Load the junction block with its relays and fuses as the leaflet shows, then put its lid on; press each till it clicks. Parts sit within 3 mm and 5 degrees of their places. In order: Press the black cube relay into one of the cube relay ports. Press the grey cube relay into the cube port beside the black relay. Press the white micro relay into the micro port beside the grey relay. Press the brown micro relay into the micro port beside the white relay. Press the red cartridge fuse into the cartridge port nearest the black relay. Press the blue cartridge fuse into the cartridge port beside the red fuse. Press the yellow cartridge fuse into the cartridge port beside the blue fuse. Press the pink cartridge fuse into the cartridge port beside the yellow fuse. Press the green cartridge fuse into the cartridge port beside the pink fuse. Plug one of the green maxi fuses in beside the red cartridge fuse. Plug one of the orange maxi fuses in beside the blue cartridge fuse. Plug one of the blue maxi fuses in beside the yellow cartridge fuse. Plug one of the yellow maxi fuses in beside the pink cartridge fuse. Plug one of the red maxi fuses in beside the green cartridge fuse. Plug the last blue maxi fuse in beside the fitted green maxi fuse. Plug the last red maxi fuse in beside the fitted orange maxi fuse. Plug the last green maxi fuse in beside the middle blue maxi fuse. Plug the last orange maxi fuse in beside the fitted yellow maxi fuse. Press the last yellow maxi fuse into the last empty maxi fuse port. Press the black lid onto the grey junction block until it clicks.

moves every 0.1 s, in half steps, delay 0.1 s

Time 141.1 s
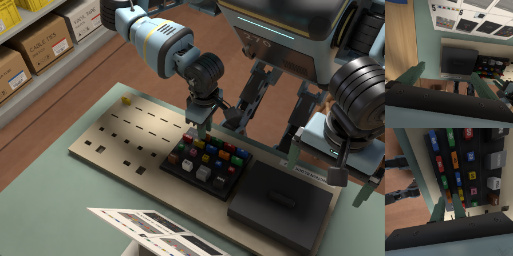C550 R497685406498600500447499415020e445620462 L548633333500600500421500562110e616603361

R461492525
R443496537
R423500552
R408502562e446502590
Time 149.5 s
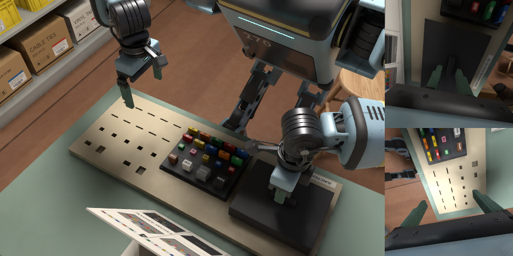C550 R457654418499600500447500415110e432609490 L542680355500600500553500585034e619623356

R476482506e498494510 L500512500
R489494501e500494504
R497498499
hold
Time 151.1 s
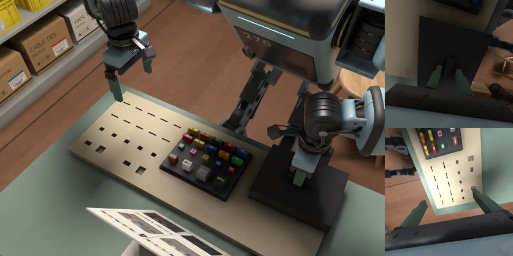C550 R454651419499600500447500415110e432608491 L556683368500600500549500587034e633626359

L503522496
L501514497
L500508500
hold
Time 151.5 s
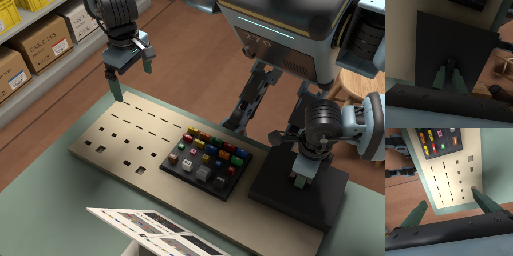C550 R454651418499600500447500415110e432608491 L556687367500600501549500587019e633628359

hold
L500500500500500500481
hold
hold
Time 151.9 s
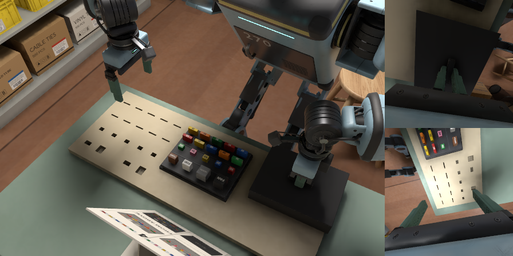C550 R454651418499600500447500415110e432608491 L556687367500600501549500587014e633628359

hold
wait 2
L500486500e500486500
L500470500
L498452501
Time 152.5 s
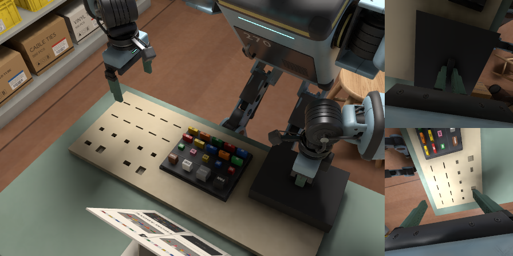C550 R454652418499600500447500415110e432608491 L556684367500600501549500587013e633626359

L498440501502500499500
L491446505
L480460509
L457476514
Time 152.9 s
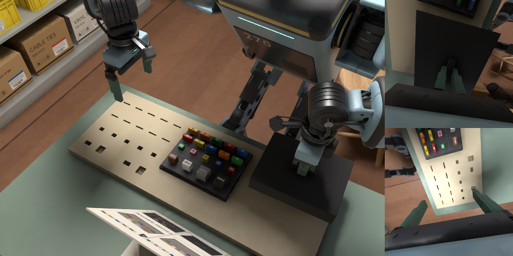C550 R454651418499600500447500415110e432608491 L554673368500600501549499587013e631622359

L435486523
L413494533500502500500e407476486
L396498539
L388500541498502501500
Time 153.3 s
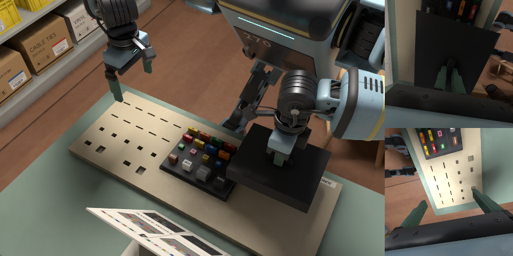C550 R454652418499600500447500415110e432608491 L536671375500600502550498587013e611618356

L388500541
L388500541501502502500e386488515
L392500539501502502500
L407502534498502501500
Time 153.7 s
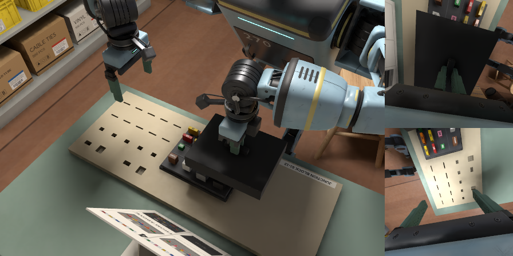C550 R454651418499600500447500415110e432608491 L515671383500600502551498586013e591616357

L426506528
L451512519
L472518511
L488532502
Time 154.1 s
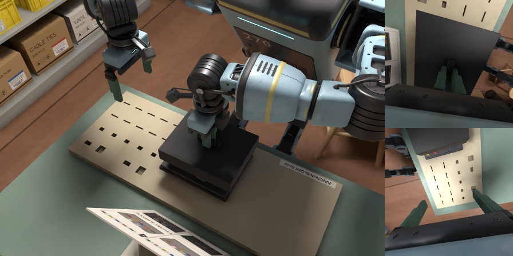C550 R454651419499600500447500415110e432608491 L500673389500600501551499586013e574617363

L497542499e498516496
L502538499
L500524500
L500512500500502500500
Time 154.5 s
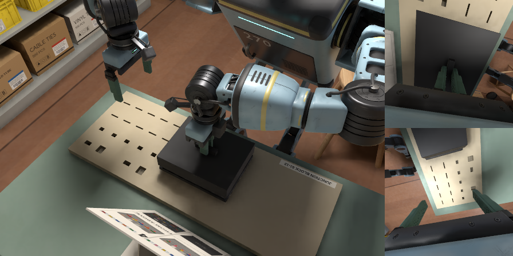C550 R454652418499600500447500415110e432608491 L499682389500600501551499586013e572621362

hold
hold
L502498504
L502500508
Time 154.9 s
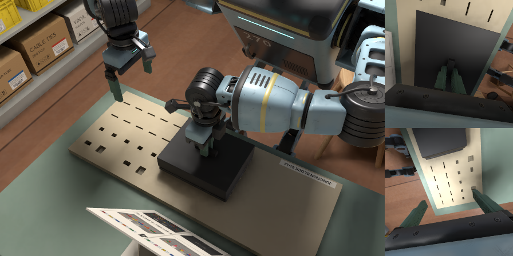C550 R454652418499600500447500415110e432608491 L500682389500600502552499585013e572621362

hold
L499504503
L500506500
L500510500
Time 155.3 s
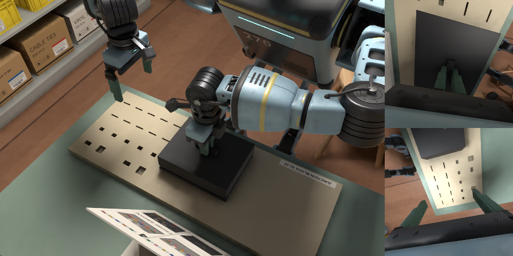C550 R454651418499600500447500415110e432608491 L500683390500600502552499585013e572622363

L500512500
L500512500
L500508500
hold
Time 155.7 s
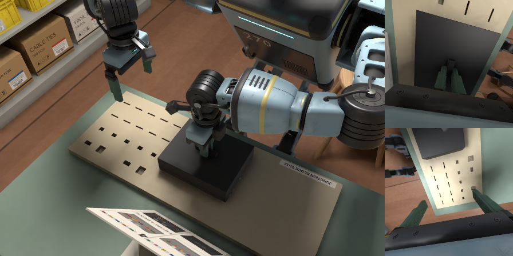C550 R454651419499600500447500415110e432608491 L499684390500600501552499585013e572623362

hold
L502516499
L502524499
L502530499
R499502498500498500500 L502536499
hold
